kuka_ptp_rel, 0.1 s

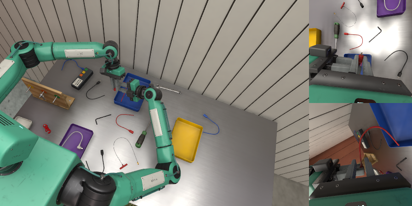R joints 38 35 -38 100 99 -63 -125, 597 -70 1023, 7 91 -41, -32 -37 -87, 24. L joints 80 13 -81 77 -74 88 -125, 577 -57 1032, -35 -28 -89, 8 94 -33, 13. Torso joints 700. Base. Camera 54 -354 2016, 47 7 -88, 38 -92 13

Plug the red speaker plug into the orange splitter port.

R: PTP_REL {A1 -0.07, A2 0.39, A3 0.34, A4 0.10, A5 0.39, A6 -0.27, A7 -0.15}
L: GRIP(0.5)
